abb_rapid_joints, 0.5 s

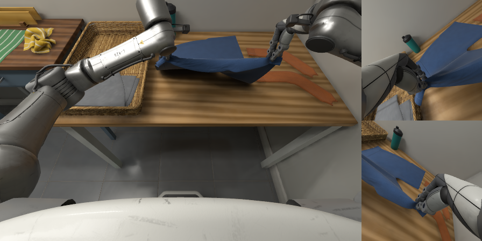R joints 44 72 -33 129 57 -85 60, 602 -319 1005, 0 0 -100, 100 0 0, 0, tips 17 40 135, 26 54 136, 9 56 136, -11 52 132. L joints 60 31 -51 107 34 -98 69, 684 54 944, 0 0 -100, -100 0 0, 0, tips 17 -42 134, 25 -58 136, 6 -58 136, -11 -51 131. Torso joints 663. Base. Head 0 58. Camera 124 -1 1346, 53 0 -85, 0 -100 0
T_ROB_R: MoveAbsJ [44.1,72.2,-32.6,129.3,56.7,-84.6,60.1], vmax, fine, tool0;
T_ROB_R: g_MoveTo 0.0;
T_ROB_R: Set_thumb [16.7,39.9,134.7];
T_ROB_R: Set_index [25.5,54.1,135.7];
T_ROB_R: Set_middle [8.8,56.0,135.8];
T_ROB_R: Set_ring [-11.1,51.6,131.6];
T_ROB_L: MoveAbsJ [60.0,30.8,-50.8,107.4,33.9,-97.8,69.1], vmax, fine, tool0;
T_ROB_L: g_MoveTo 0.0;
T_ROB_L: Set_thumb [17.2,-42.3,133.7];
T_ROB_L: Set_index [25.5,-58.5,136.1];
T_ROB_L: Set_middle [5.8,-57.9,136.0];
T_ROB_L: Set_ring [-11.1,-50.9,131.4];
Set_torso [662.6];
Set_base [0.0,0.0,0.0];
Set_head [0.1,58.1];

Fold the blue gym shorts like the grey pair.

T_ROB_R: MoveAbsJ [49.4,69.6,-33.5,122.1,59.2,-84.6,54.7], vmax, fine, tool0;
T_ROB_R: Set_thumb [22.5,82.9,111.1];
T_ROB_R: Set_index [18.5,29.2,122.8];
T_ROB_R: Set_middle [5.6,42.6,128.6];
T_ROB_R: Set_ring [-11.1,51.8,131.6];
T_ROB_L: MoveAbsJ [61.5,30.1,-50.1,104.0,34.7,-96.9,68.2], vmax, fine, tool0;
T_ROB_L: Set_thumb [22.2,-80.8,112.0];
T_ROB_L: Set_index [19.5,-32.6,123.0];
T_ROB_L: Set_middle [5.2,-43.4,128.0];
T_ROB_L: Set_ring [-11.1,-51.0,131.4];
